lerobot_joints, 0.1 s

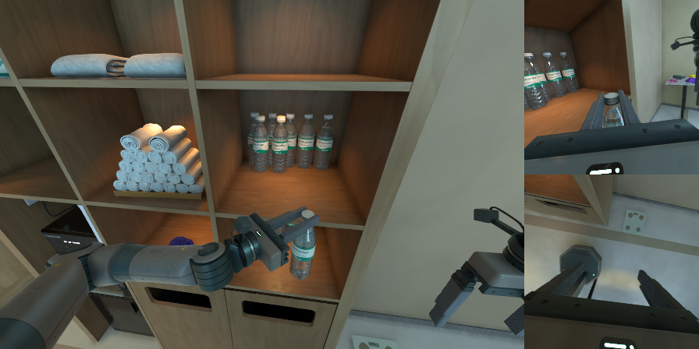R joints -21 114 20 138 -77 72 -125, 383 -385 1204, 0 0 -100, 0 -100 0, 128. L joints 60 35 -77 138 -7 -49 71, 551 -70 1298, 64 -77 0, -77 -64 0, 32. Torso joints 886. Base. Head 6 29. Camera 146 7 1639, 87 9 -48, 10 -99 0
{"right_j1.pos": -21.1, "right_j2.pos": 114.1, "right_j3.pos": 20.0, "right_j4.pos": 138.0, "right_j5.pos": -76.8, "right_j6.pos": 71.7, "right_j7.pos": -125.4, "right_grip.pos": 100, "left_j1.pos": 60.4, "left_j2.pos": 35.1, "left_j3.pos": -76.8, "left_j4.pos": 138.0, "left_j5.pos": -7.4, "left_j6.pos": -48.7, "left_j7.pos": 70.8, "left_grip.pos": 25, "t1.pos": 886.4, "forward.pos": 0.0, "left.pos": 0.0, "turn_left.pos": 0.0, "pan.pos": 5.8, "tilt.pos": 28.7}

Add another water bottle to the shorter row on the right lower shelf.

{"right_j1.pos": -21.1, "right_j2.pos": 114.1, "right_j3.pos": 20.0, "right_j4.pos": 138.0, "right_j5.pos": -76.8, "right_j6.pos": 71.8, "right_j7.pos": -125.4, "right_grip.pos": 100, "left_j1.pos": 50.0, "left_j2.pos": 35.6, "left_j3.pos": -77.7, "left_j4.pos": 132.9, "left_j5.pos": -18.7, "left_j6.pos": -41.3, "left_j7.pos": 71.8, "left_grip.pos": 19, "t1.pos": 886.3, "forward.pos": 0.0, "left.pos": 0.0, "turn_left.pos": 0.0, "pan.pos": 5.7, "tilt.pos": 28.7}
